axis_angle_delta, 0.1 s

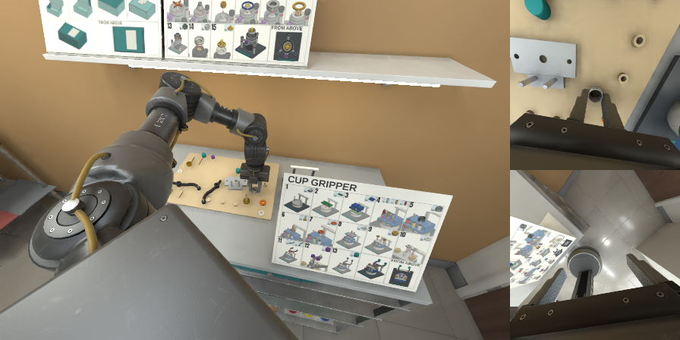R 528 -289 376, 0 0 -100, 0 -100 0, 110. L 483 412 30, 0 0 -100, 57 -82 -1, 25. Base. Head 44 44. Camera 110 57 638, 52 49 -70, 69 -73 0

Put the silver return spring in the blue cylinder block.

right position: 0.0 0.0 0.0
left position: 0.3 -0.7 2.0; rotation: -0.04 -1.00 0.00 0.7; gripper: 0.0
base: 0.0 0.0 0.0
